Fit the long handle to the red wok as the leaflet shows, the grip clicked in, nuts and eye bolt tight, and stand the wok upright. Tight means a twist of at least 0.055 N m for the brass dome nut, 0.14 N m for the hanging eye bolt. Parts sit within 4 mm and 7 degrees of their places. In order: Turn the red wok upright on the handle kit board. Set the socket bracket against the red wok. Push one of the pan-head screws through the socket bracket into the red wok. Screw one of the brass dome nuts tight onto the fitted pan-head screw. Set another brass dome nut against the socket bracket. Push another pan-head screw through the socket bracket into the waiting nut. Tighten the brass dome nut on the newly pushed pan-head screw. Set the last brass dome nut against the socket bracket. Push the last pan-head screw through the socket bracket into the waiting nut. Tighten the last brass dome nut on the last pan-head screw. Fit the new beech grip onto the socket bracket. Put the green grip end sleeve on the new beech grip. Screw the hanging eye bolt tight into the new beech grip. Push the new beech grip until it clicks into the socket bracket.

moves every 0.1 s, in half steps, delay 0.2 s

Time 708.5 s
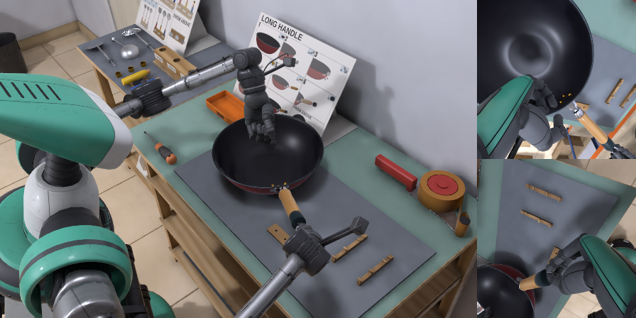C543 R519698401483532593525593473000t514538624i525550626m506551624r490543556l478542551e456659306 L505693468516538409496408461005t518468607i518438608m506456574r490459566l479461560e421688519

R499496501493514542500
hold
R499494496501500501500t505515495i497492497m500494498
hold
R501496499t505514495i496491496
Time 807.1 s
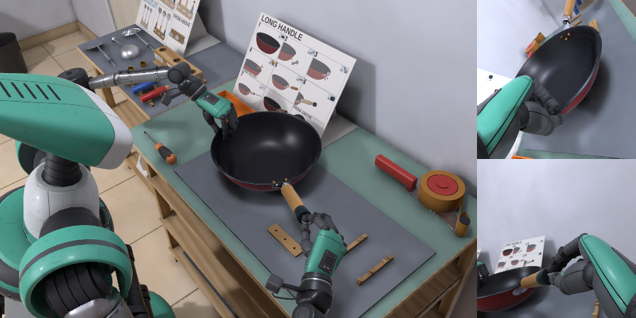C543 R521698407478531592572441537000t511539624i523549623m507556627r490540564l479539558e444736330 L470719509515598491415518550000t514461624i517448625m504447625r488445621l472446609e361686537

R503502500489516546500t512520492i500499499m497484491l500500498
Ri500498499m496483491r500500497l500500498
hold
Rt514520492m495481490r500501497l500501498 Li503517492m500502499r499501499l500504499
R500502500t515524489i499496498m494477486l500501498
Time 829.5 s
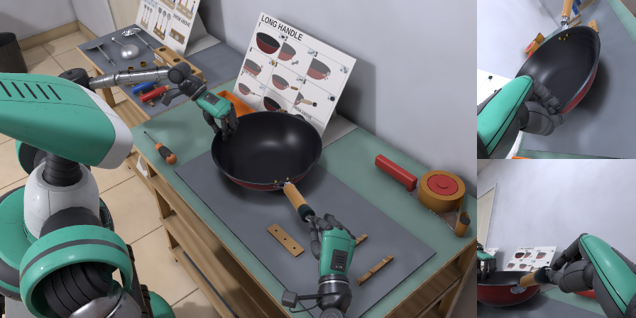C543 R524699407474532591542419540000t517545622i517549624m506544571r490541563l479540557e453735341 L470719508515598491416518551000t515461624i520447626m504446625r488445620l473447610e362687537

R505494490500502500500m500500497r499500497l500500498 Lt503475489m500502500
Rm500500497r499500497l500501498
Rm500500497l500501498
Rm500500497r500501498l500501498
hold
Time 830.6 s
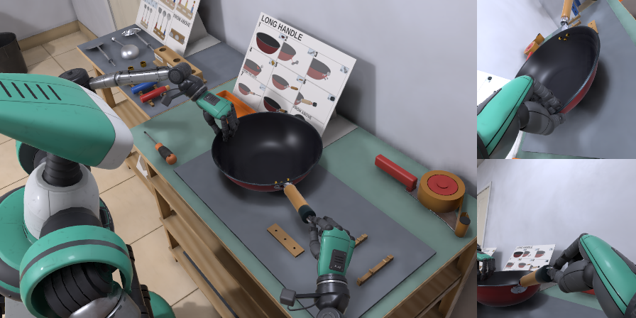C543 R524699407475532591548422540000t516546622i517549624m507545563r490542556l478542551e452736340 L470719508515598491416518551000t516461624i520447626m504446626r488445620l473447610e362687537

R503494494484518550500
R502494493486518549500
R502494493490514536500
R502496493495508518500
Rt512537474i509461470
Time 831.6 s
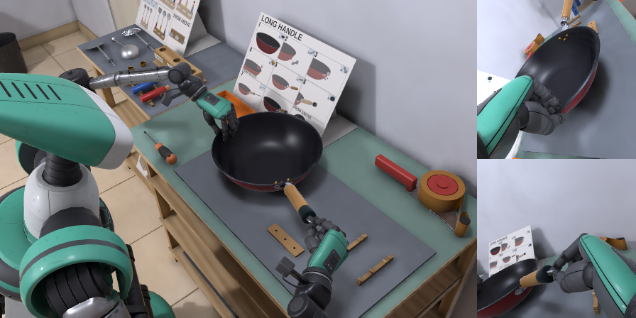C543 R524699407475531592585462536000t511547621i518547623m506545563r490543556l478542551e446731325 L470719508515598491416518551000t516460624i520447626m504446626r488445620l473447610e362687537

R502496493492510529500t515538473i509462471
R503496492495506518500
hold
Rt517538472 Lt502476489m500503498
hold
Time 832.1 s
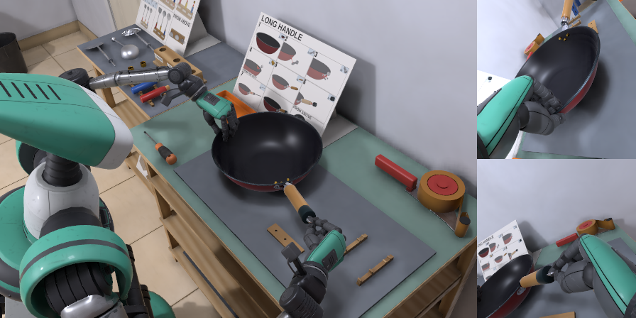C543 R524699408475531592594485531000t509548621i518545623m506545563r490543556l478542551e447725318 L470719508515598491416518551000t516460624i520447626m504446626r488445620l473447610e362687537

R504496493500502503500
R504496493497504511500e503480483
R503496492494508520500t519538472i509465472
R503496492492510524500
R503496492494508525500
R503496492495506515500t520538472i508466474
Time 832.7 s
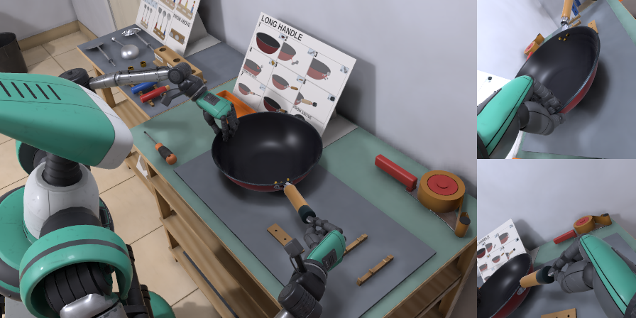C543 R524699408475531592595493529000t509548620i518544623m506545563r490543556l478542551e447722315 L470719508515598491416518551000t516460624i520447626m504446625r488445620l473447610e362687537

hold
Rt522538471i508468475
hold
R504496493t518531481i505476484 Lt501482492i500510496m500502499l501505498
R503496494t507511495i502491495 Lt500494498i500503499m500501500r500501500l500502499
R502498496t500499500i500501500 Lt500501500i500499500m500499500r500499500l500499500
Rt501499500i500501500 Lt500501500i499499500m500499500r500499500l500499500
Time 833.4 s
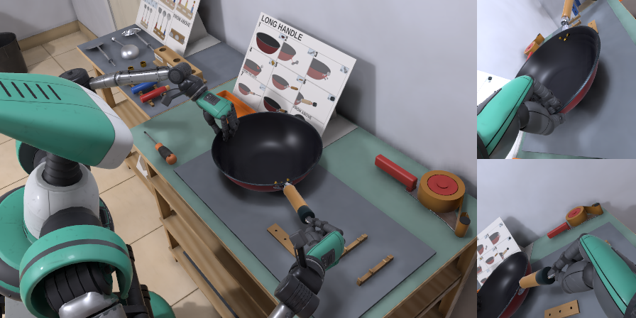C543 R524699408475532591597505525000t507548620i519542622m506546563r490543556l478542551e448718312 L471719508515598491416518551000t516460624i521447626m504446625r488445620l473446610e362687537

Rt501499500i500502500 Lt500502500i499499500m500498500r500498500l500498500
Rt502499500i500502500 Lt500503500i500499500m500498500r500498500l499498500
R500500497501498499500t503494501i499508501m500499502r500499501l500499501 Lt500506500i500494499m500495499r500494500l500496500
R503500497506492480500t507484503i497520502m500499505r500499502l500500503 Lt500511500i500486498m500488499r500492500l498486499
R503500497511486459500t510476503i496528502m500500506r500498506l501498505 Lt500515500i500481497m500484499r500487500l497477498
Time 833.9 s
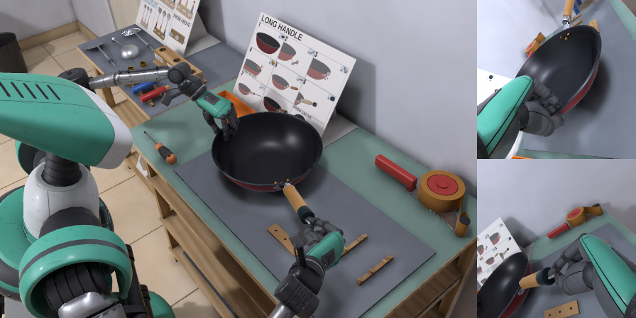C543 R524699407475532592597504524000t505544620i518544622m506546563r490543556l478542551e448718312 L470719509515598491415518550005t516463624i520443627m504442626r488442621l475443610e362686537

R503498497516480444500t509481503i497527501r500499504l501499503 Lt500517500i501483499m500483500r500485501l499483499
R502498496519478438500t503493501i498512501m500501504r500499506l501498505 L500492500t500516500i501486500m500485500r499481501l499485499
R503494489519478435500t500501500i500499501m500499505r500499505 L496460501m500491500r499487500l500493500
R505494482518478434500t499503500 L493426496499498499500i500496501m500496500r500494500
R505492479519476430500i501495500m500500502l500500502 L502428470495488491500
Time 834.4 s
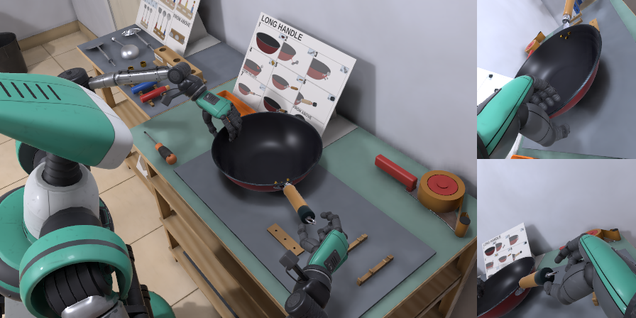C543 R524698407475531592587466536024t516521624i514575624m507545569r490541561l478540556e447729322 L470719509515598491415517550047t515483624i521421625m504422625r488422622l473419609e361686537

R503492480519476433500i500498500m500500501r500500501 L520448440490480487500r500501500
R503494489513486458500 L535470412486472483500
R502498496505494485500 L544482398485468478500
L546486388485468476500
R500498500500500500500 L546484385485466476500
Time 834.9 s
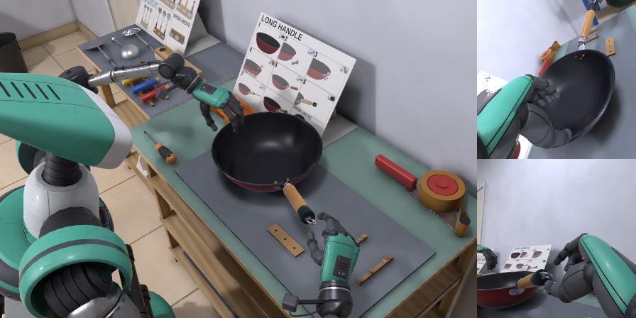C543 R525697402475531592548422540018t515524624i515570625m507544574r490540566l478539560e452734337 L474704498525596488411527536056t515489624i521417626m504418625r488417622l473415609e364686537

L547486387482466475500
R500500500 L549484388482466475500
L549486388484464474500
L550484387484464474500e638574414
L549486385484464477500e633558396
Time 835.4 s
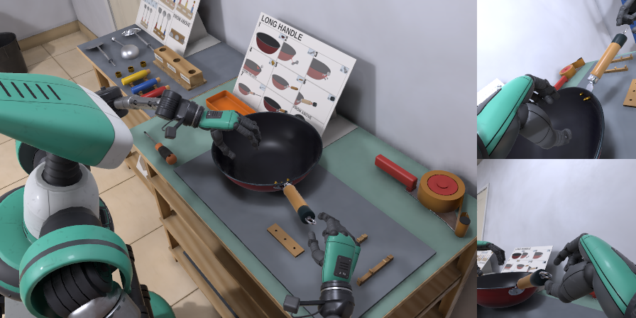C543 R525697402475531592547421540018t515524624i515570625m507544574r490540566l478539560e453734338 L488700469548587486413549503056t515489624i521417626m504418625r487417622l473415609e387704532

L549486385484466477500e622544382
L549488385485466476500e609530370
L544490392487468477500e589516372
L501500504500498500500
hold
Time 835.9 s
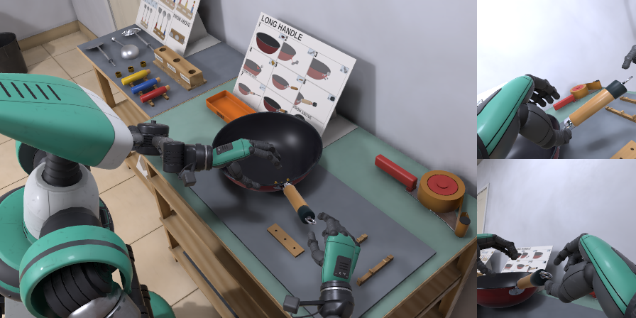C543 R525696402475531592547421540018t515524624i515570625m507544574r490540566l478539560e453734338 L500696442567574492427563473056t516489624i521417626m504418625r487417622l473415609e417717508

L500498497500500500500
hold
hold
hold
hold
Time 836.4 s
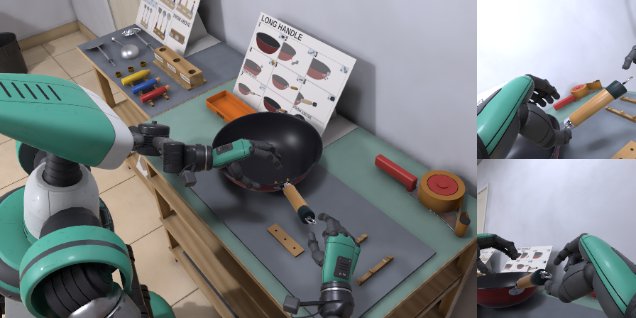C543 R525697402475531592547421540018t515524624i515570625m507544574r490540566l478539560e453734338 L500696442567574492427563472056t516489624i521417626m504418625r487417622l473415609e418717507

hold
hold
Le501482513
Le506454530
L500498500e510434540
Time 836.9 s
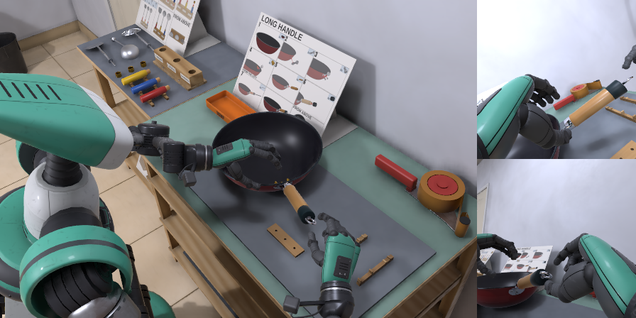C543 R525697402475531592547421540018t515524624i515570625m507544574r490540566l478539560e453734338 L500696442567574492427563472056t516489624i521417626m504418625r487417622l473415609e418716508

Le510428537
L499500499e509426533
Le508424529
L499500499500502500500e505424523
Le504422519
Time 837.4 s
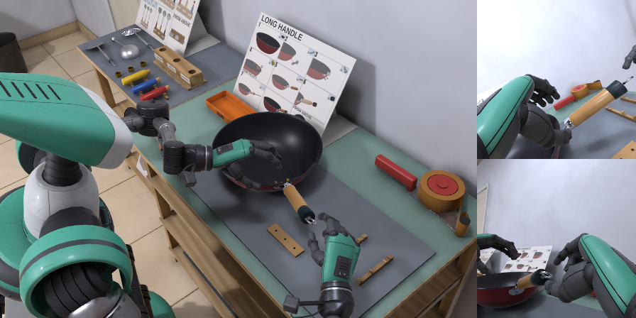C543 R525697402475531592547421540018t515524624i515570625m507544574r490540566l478539560e453734338 L500696442567574492428563472056t516489624i521417626m504418625r487417622l473415609e420701516

Le502422511
Le501424507
Le500424503
Le499444501
hold
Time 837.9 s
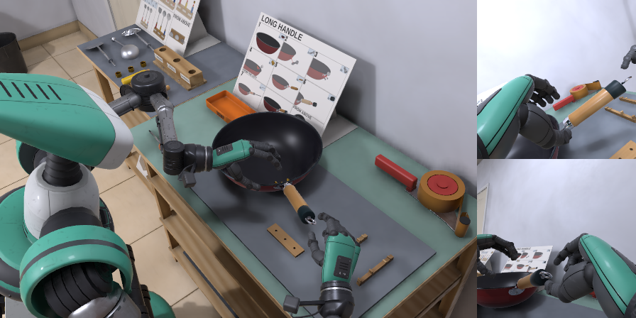C543 R525697402475531592547421540018t515524624i515570625m507544574r490540566l478539560e453734338 L500696442568573492428564472056t516489624i521417626m504418625r487417622l473415609e421681520

hold
hold
hold
hold
hold
hold
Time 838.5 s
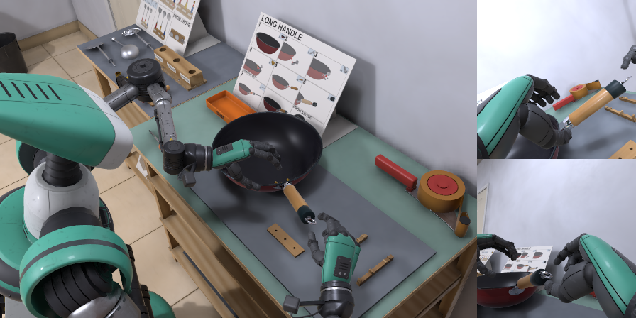C543 R525697402475531592547421540018t515524624i515570625m507544574r490540566l478539560e453734338 L500696442567573492428563472056t516489624i521417626m504418625r487417622l473415609e421674520

hold
hold
hold
hold
hold
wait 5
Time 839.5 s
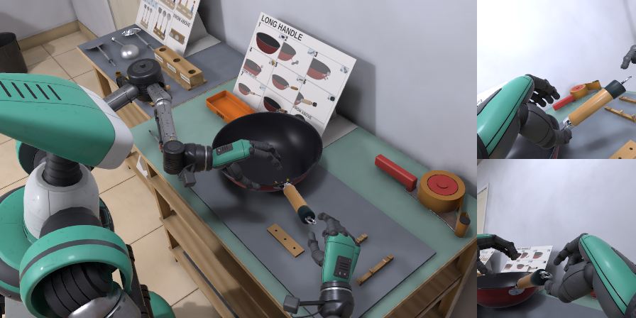C543 R525697402475531592547421540018t515524624i515570625m507544574r490540566l478539560e453734338 L500696442567573492428563472056t516489624i521417626m504418625r487417622l473415609e421674520

hold
hold
hold
hold
hold
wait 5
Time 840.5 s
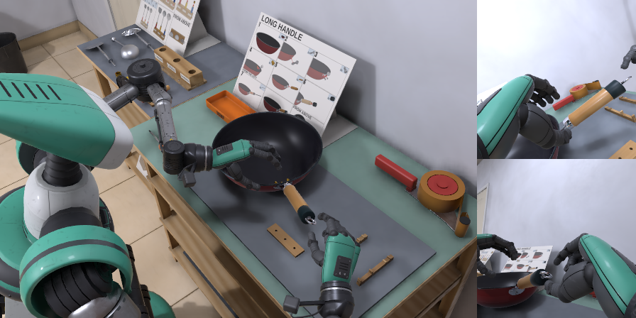C543 R525697402475531592547421540018t515524624i515570625m507544574r490540566l478539560e453734338 L500696442567573492428563472056t516489624i521417626m504418625r487417622l473415609e421674520

hold
hold
hold
hold
hold
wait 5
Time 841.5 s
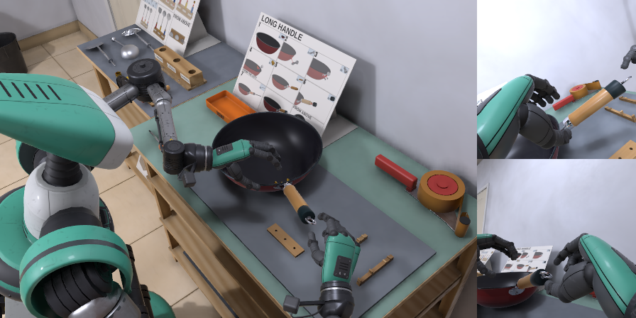C543 R525697402475531592547421540018t515524624i515570625m507544574r490540566l478539560e453734338 L500696442567573492428563472056t516489624i521417626m504418625r487417622l473415609e421674520

hold
hold
hold
hold
hold
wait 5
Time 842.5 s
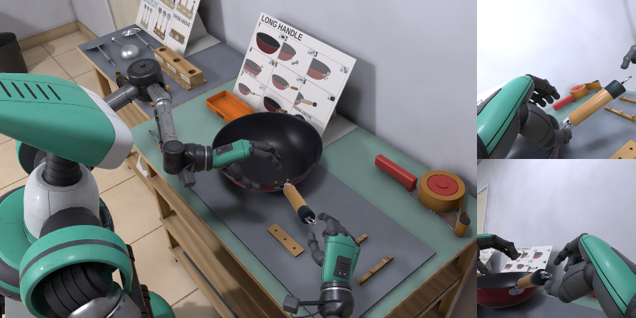C543 R525697402475531592547421540018t515524624i515570625m507544574r490540566l478539560e453734338 L500696442567573492428563472056t516489624i521417626m504418625r487417622l473415609e421674520

hold
hold
hold
hold
hold
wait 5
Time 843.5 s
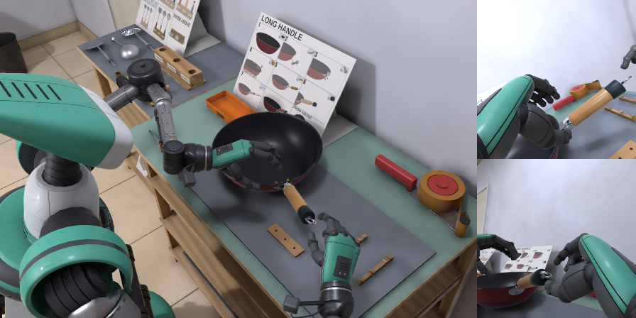C543 R525697402475531592547421540018t515524624i515570625m507544574r490540566l478539560e453734338 L500696442567573492428563472056t516489624i521417626m504418625r487417622l473415609e421674520

hold
hold
hold
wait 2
L516502476496494498500
L531504451492488497500e558508442
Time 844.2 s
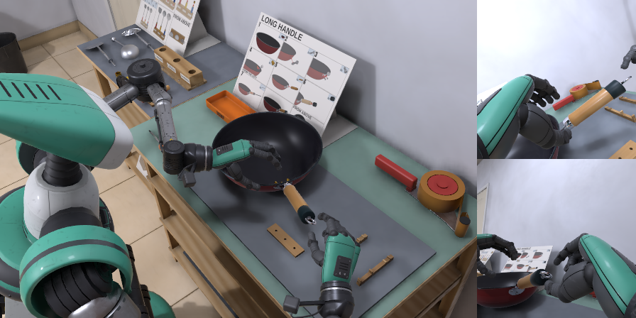C543 R525697402475531592547421540018t515524624i515570625m507544574r490540566l478539560e453734338 L500696442567573492428563472056t516489624i521417626m504418625r487417622l473415609e421674520

L539506439490486495500e566508427
L537504443492486494500e556510431
L521502464494492497500
hold
hold
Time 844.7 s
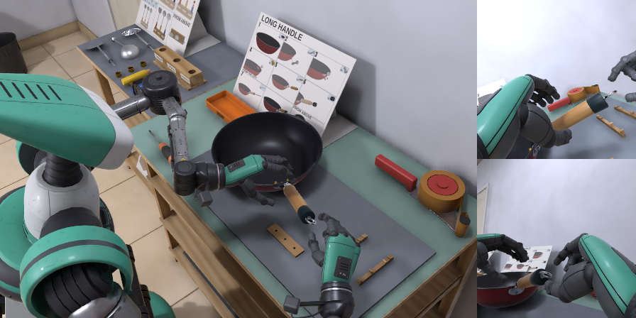C543 R525697402475531592547421540018t515524624i515570625m507544574r490540566l478539560e453734338 L508697430570571494433563461056t516489624i521417626m504418625r487417622l473415609e433676507

hold
L510510499
L520520498500498500500
L524524496
L523524498
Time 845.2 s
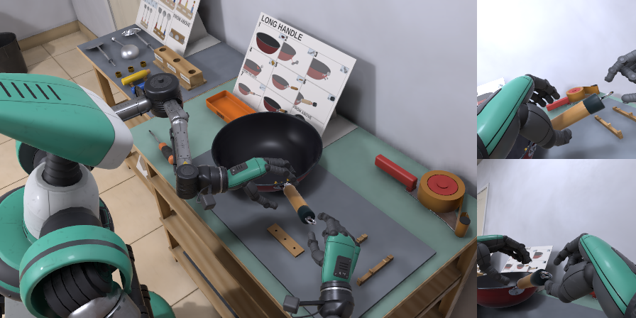C543 R525697402475531592547421540018t515524624i515570625m507544574r490540566l478539560e453734338 L510698429570571494433563460056t516489624i521417626m504418625r487417622l473415609e434677505

L523524498
L521522496e506504489
L513514499
hold
hold
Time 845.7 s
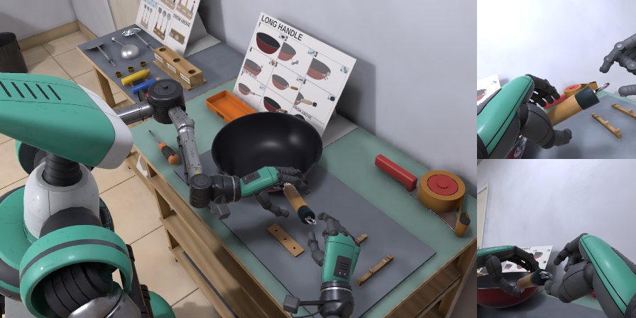C543 R525697402475531592547421540018t515524624i515570625m507544574r490540566l478539560e453734338 L516705429570571494434563460056t516489624i521417626m504418625r487417622l473415609e436680502

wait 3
Lt499495501i500505500m500504501r500505500l500505500
hold
Lt500495500i500505500m500505500r500505500l500505500
Lt500496500i500505500m500505500r500505500l500505500
Lt500496500i500505500m500505500r500505500l500505500
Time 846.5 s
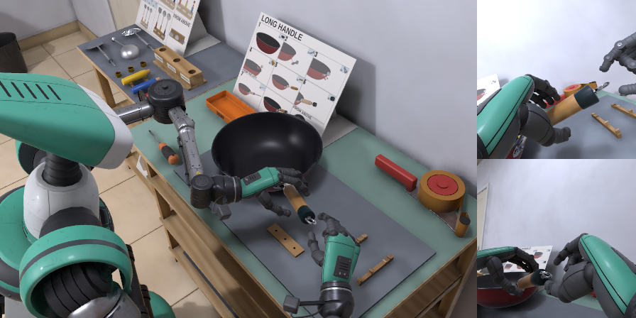C543 R525697402475531592547421540018t515524624i515570625m507544574r490540566l478539560e453734338 L516705429571571494434563460048t515485625i521422626m504421626r487421622l473420609e436680502

Lt500496500i500506500m500505500r500505500l500505500
Lt500495500i500506500m500505500r500505500l500505500
Lt500495500i500506500m500505500r500505500l500505500
Lt500495500i500506500m500505500r500505500l500505500
Lt500495500i500500499m500505500r500505500l500505500
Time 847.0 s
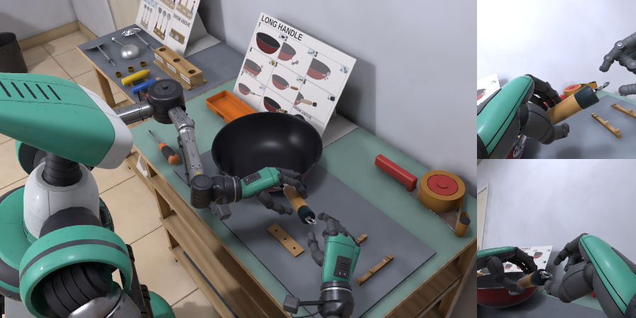C543 R525697402475531592547421540018t515524624i515570625m507544574r490540566l478539560e453734338 L516705429571571494434563460034t515479625i521430626m504429625r487429622l473427609e436680502

Lt500494500i500498500m500505500r500505500l500505500
Lt500498500i500502500m500501500r500501500l500506500
Lt501484495i500510498m500504498r500503499
Lt503470489i499518495m500508497r501505498
Lt504461482i499521492m500511495r501507498
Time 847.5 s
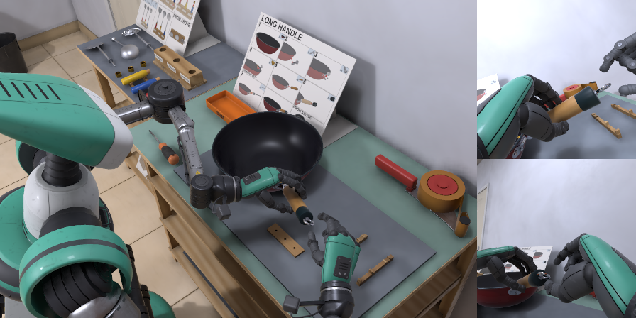C543 R525697402475531592547421540018t515524624i515570625m507544574r490540566l478539560e453734338 L516705429571571494434563460028t515475625i521432626m504433626r487432622l473435609e436680502

Lt504462483
L500498500i500522492m500512495l500501500
hold
hold
hold
Ll500502500
hold
L499496499
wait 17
Lt505462483m501511496l501500500
hold
hold
Ll501502499
hold
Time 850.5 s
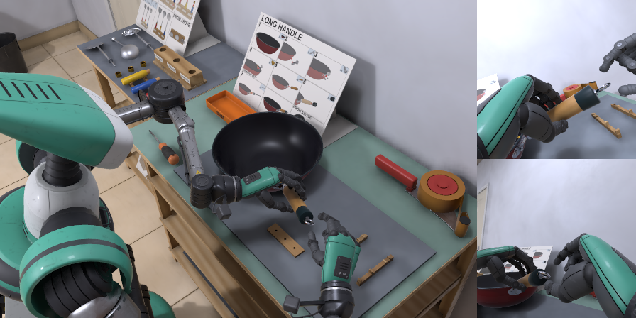C543 R525697402475531592547421540018t515524624i515570625m507544574r490540566l478539560e453734338 L516705429570571494433563460024t515473624i522435625m505434625r488433622l474439609e436680502

hold
hold
Ll499500500
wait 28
Lt506462483i497522492r500507497
hold
hold
Li500521493r501506498
hold
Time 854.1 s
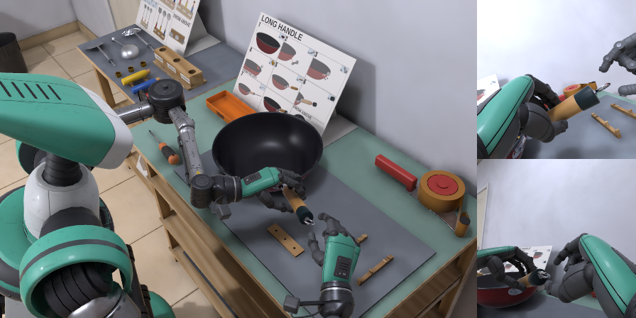C543 R525697402475531592547421540018t515524624i515570625m507544574r490540566l478539560e453734338 L516705429570571494433563461024t515473624i519434625m504434625r487433621l473439609e436680502

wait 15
Lt505462483i501521492l499500500
R496504501500500497500
R493518504500498494500
R488526508502498493500
R488522517502498496500
R490512518
hold
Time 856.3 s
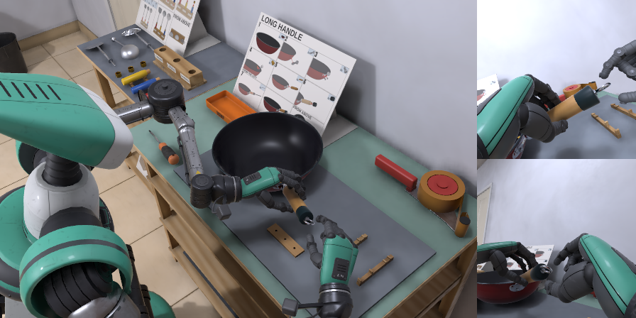C543 R524701403475531592544419540018t515524624i515570625m507544574r490540566l478539560e451736339 L516705429570571494433563460024t515473624i520434625m504434625r488433621l472439609e436680502

hold
hold
hold
hold
hold
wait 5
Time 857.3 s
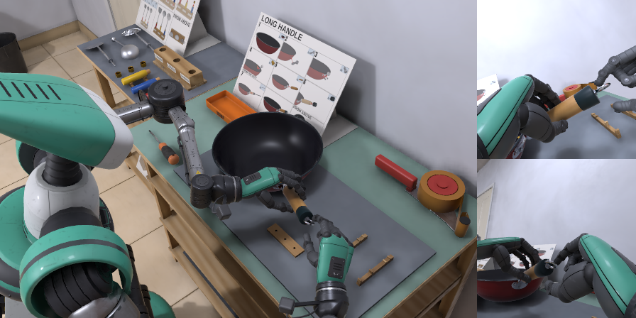C543 R523702405475532591543419540018t515524624i515570625m507544574r490540566l478539560e450737340 L516705429570571494433563460024t515473624i520434625m504434625r488433621l472439609e436680502

hold
Lt504462483r500505499
hold
hold
hold
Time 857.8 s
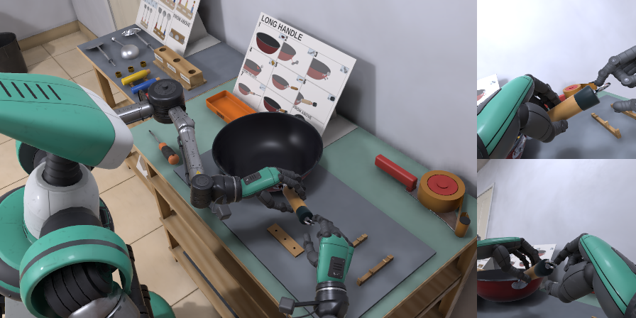C543 R523702405475532591543419540018t515524624i515570625m507544574r490540566l478539560e450737340 L516705429570571494433563460024t515473624i520434625m504434625r488433621l472439609e436680502

hold
R496504498
R493508496
R493510496
R493508496i500498500
hold
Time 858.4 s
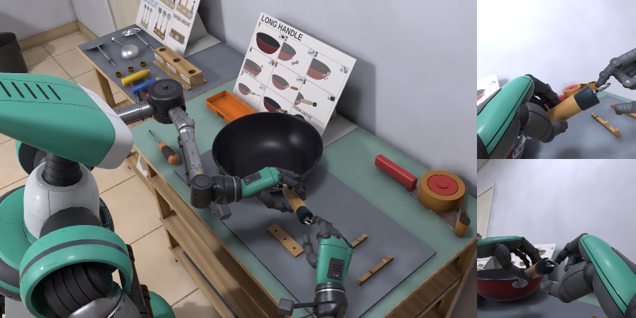C543 R522703405475532592543419540018t515524624i515571625m507544574r490540566l478539560e449737340 L516705429570571494433563460024t515473624i520434625m504434625r487433622l472439609e436680502

R499502499i501494500
Ri501493499
Ri501492499
Ri500491499
Ri500491499
Ri501490498
Ri501490498
Ri501489498
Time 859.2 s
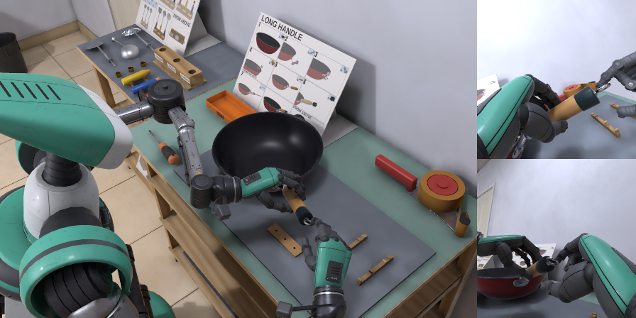C543 R522704404475531592543419539019t515524624i514573626m507544574r490540566l478539560e449737340 L516705428570571494433563460024t515473624i520435625m504434625r487433622l472439609e436680502

Ri501490498
Ri501489498
hold
hold
Ri501489498
hold
hold
Ri502489498
hold
hold
hold
hold
hold
Lr500506498l501500500
Ri500490497
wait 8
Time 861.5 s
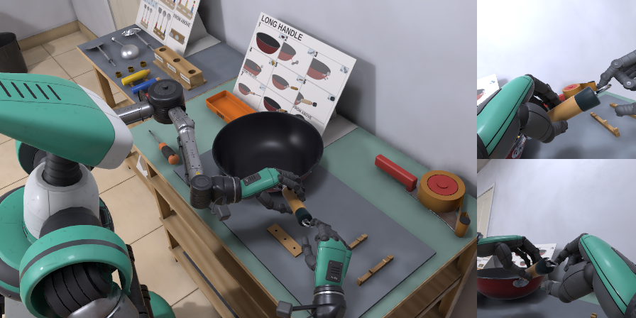C543 R522703404475531592543419540017t515524624i515569625m507544574r490540566l478539560e449737340 L516705428570571494433563461024t515474624i520435625m504434625r487433621l473439609e436680502

Ri501491498
Lt505461483i501519493l499500500
Ri502491499
hold
hold
Ri501491498
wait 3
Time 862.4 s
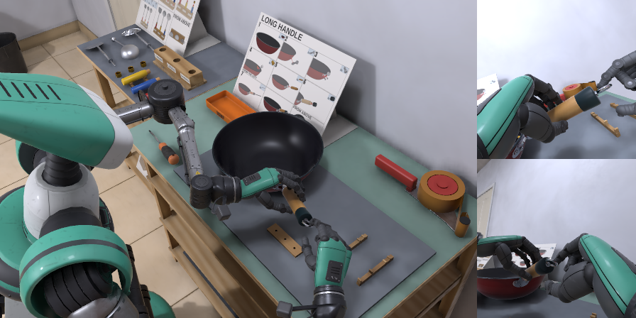C543 R522703404475531592543419539018t515524624i516569626m507544574r490540566l478539560e449737340 L516705428570571494433563460024t515474625i522435625m505434625r487433621l472439609e436680502

hold
Ri500491498
hold
hold
hold
hold
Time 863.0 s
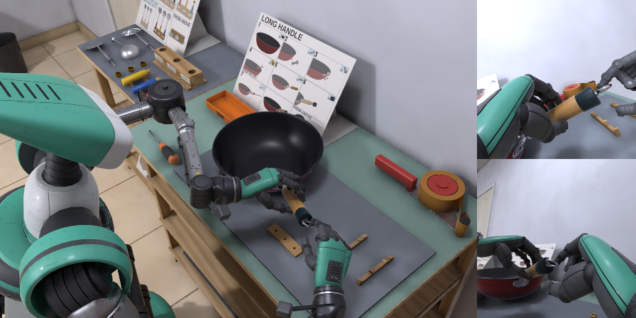C543 R522703404475531592543419539017t515524624i515569626m507544574r490540566l478539560e449737340 L516705428570571494433563460024t515474625i522435625m505434625r487433621l472439609e436680502

hold
hold
Ri501492498 Lt505461483i498519493l501501500
hold
hold
hold
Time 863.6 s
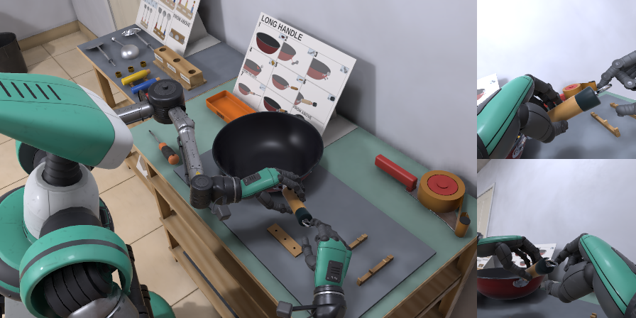C543 R522703404475531592543419539018t515524624i515569625m507544574r490540566l478539560e449737340 L516705428570571494433563460024t515474625i522435625m505434625r487433621l473439609e436680502

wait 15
Ri502491498
hold
hold
hold
hold
Ri500491498
hold
hold
hold
hold
hold
hold
hold
hold
hold
hold
R496506498i500492498
R494510497
R496510496i501491498
R496510496
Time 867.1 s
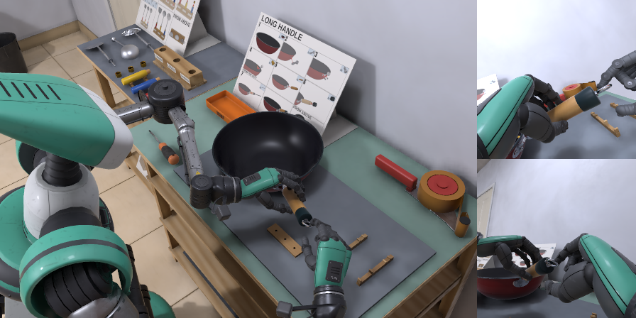C543 R522704404475531592543419539018t515524624i515570625m507544574r490540566l478539560e449738340 L516705428570571494433563460024t515474625i522435625m505434625r487433621l473439609e436680502

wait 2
Ri501488498
R497504500i501487498
hold
Ri502486497
Ri502486497
Ri502485497
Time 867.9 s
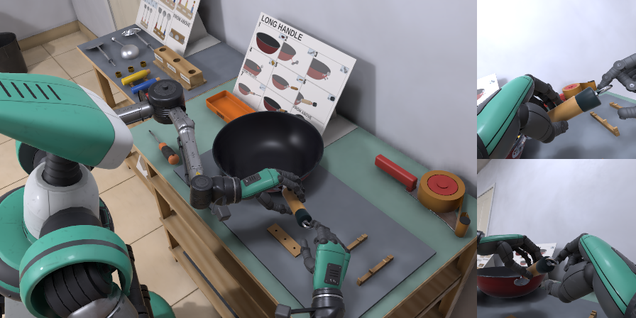C543 R521705404475531592543419539019t515524624i514572626m507544574r490540566l478539560e448738339 L516706428570571494433563461024t515474625i522436625m505435625r487434621l473439609e436680502

hold
Ri502485497 Lt506460482i498519493r501505498
Ri502485497
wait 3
Ri501485496
hold
Ri502485496
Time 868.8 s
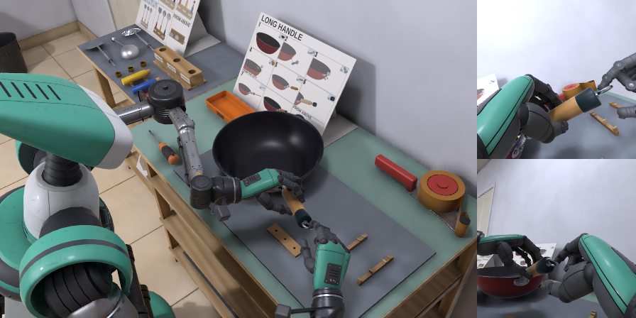C543 R521705404475531592543419539018t515524624i515570626m507544574r490540566l478539560e448738339 L516706428570571494433563461024t515475625i520436625m505435625r488434621l473439609e436680502

Li499518493r500504499l499499500
hold
hold
Lm500509496l500501500
hold
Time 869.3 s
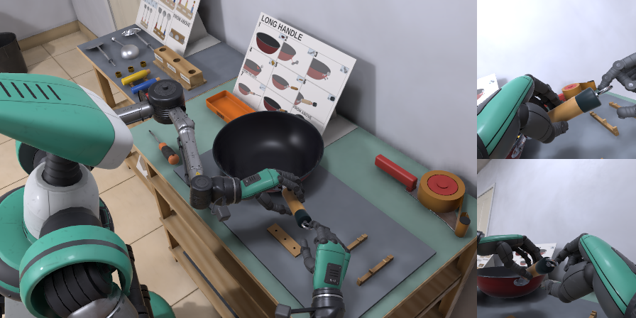C543 R521705404475531592543419539018t515524624i515569625m507544574r490540566l478539560e448738339 L516706428570571494433563461024t515475625i519436625m505435625r487434621l472439609e436680502

hold
hold
hold
hold
Ri501486497
hold
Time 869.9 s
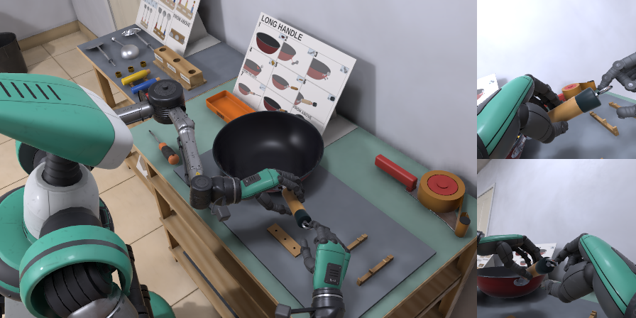C543 R521705404475531592543419539017t515524624i515569625m507544574r490540566l478539560e448738339 L516706428570571494432563461024t515475625i519436625m504435625r487434621l472439609e436680502

Li501517494l500499500
hold
hold
hold
Ll501501500
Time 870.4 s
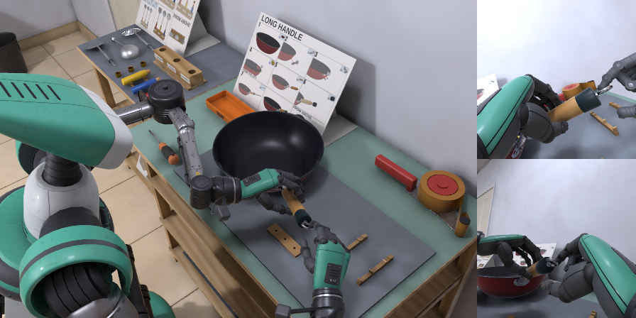C543 R521705404475531592543419539018t515524624i515569626m507544574r490540566l478539560e448738339 L516706428570571494433563461024t515475625i521436625m504435625r487434621l472439609e436680502

hold
hold
Ri502486496
hold
hold
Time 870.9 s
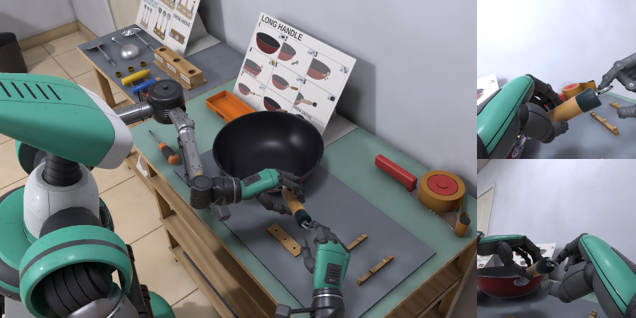C543 R521705404475531592543419539018t515524624i515569626m507544574r490540566l478539560e448738339 L516706428570571494433562461024t515475625i521436625m504435625r487434621l473439609e436680502

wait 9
Ri501487497
hold
Ri502487497
hold
R496506498 L503490506
R494508497 L503488506
R494510497 L504486507
R494512497i501486497 L505484509
R494512497 L505484509
